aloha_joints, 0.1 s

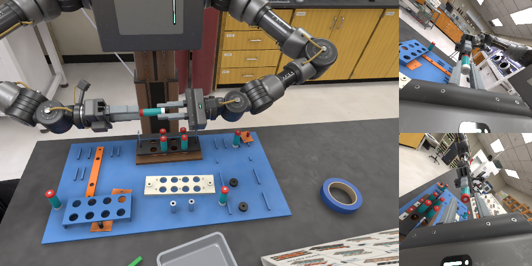R joints 70 50 -105 115 11 25 3, 442 -58 213, 1 100 0, 50 -1 87, 41. L joints 66 44 -98 114 5 20 -88, 443 13 213, 0 -100 -1, -87 0 50, 20. Torso joints 839. Base. Camera 1005 12 662, -71 14 -69, 15 99 5
[1.148, 0.766, -1.708, 1.995, 0.095, 0.343, -1.537, 0.18, 1.215, 0.867, -1.831, 2.006, 0.192, 0.435, 0.047, 0.37, 0.839, 0.000, 0.000, 0.000]

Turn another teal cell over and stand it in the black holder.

[1.197, 0.808, -1.725, 2.031, 0.024, 0.313, -1.526, 0.01, 1.256, 0.930, -1.841, 1.999, 0.131, 0.479, 0.055, 0.37, 0.839, 0.000, 0.000, 0.000]
